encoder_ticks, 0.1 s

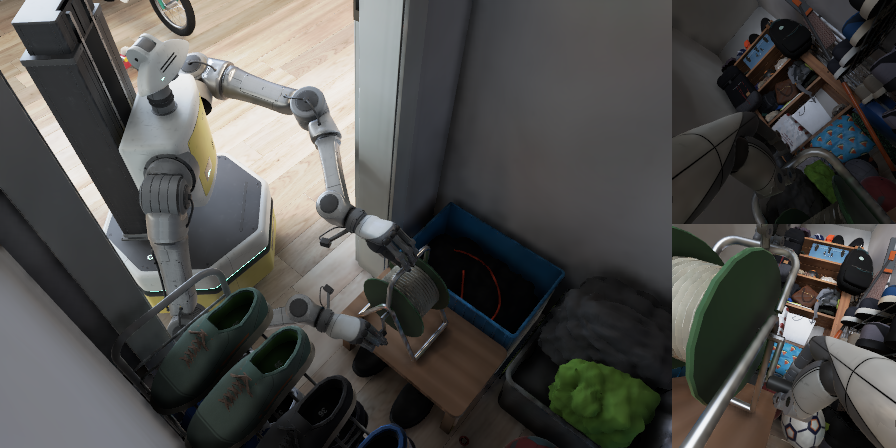R joints -5 29 1 104 -40 -34 83, 606 -518 281, 74 -21 -64, 49 -48 73, 0, tips 17 40 133, 18 54 134, 7 49 66, -11 46 61. L joints 97 -4 -95 62 -8 -46 113, 660 -422 503, 64 -46 -61, -44 44 -79, 7, tips 17 -40 133, 26 -63 136, 8 -64 136, -11 -62 131. Torso joints 95. Camera 507 -1106 1541, -1 62 -79, 100 -3 -3
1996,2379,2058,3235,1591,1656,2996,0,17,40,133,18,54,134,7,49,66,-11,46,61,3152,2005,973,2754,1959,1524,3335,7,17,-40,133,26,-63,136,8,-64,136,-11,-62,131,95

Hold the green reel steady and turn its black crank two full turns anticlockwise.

2027,2393,2078,3199,1593,1683,2999,0,17,48,131,19,49,132,7,49,67,-11,46,60,3146,2000,970,2750,1957,1529,3338,0,21,-75,115,21,-39,125,6,-49,129,-11,-57,129,95
